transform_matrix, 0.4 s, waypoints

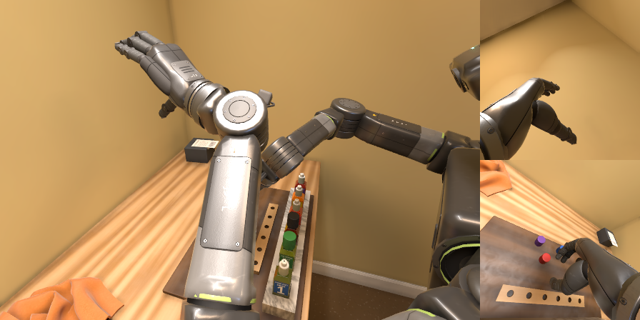R 515 139 121, -2 0 -100, 100 9 -2, 42, tips 15 18 124, 24 75 126, 6 75 125, -10 40 66, -22 39 59. L 605 275 487, 94 0 -34, -34 0 -94, 96, tips 15 12 123, 21 -106 124, 4 -106 125, -13 -107 122, -28 -104 102. Camera 199 527 574, 55 -68 -49, -78 -62 -2
right matrix: -0.092 0.996 -0.021 0.515 0.996 0.092 -0.001 0.139 0.001 -0.021 -1.000 0.121; gripper: 0.042; thumb: 0.015 0.018 0.124; index: 0.024 0.075 0.126; middle: 0.006 0.075 0.125; ring: -0.010 0.040 0.066; little: -0.022 0.039 0.059
left matrix: 0.002 -0.342 0.940 0.605 -1.000 0.000 0.002 0.275 -0.001 -0.940 -0.342 0.487; gripper: 0.096; thumb: 0.015 0.012 0.123; index: 0.021 -0.106 0.124; middle: 0.004 -0.106 0.125; ring: -0.013 -0.107 0.122; little: -0.028 -0.104 0.102

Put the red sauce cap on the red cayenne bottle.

right matrix: -0.236 0.972 -0.003 0.557 0.972 0.236 0.006 0.159 0.007 -0.002 -1.000 0.067; gripper: 0.041; thumb: 0.014 0.019 0.124; ring: -0.010 0.040 0.065
left matrix: 0.001 -0.341 0.940 0.604 -1.000 0.000 0.001 0.275 -0.001 -0.940 -0.341 0.487
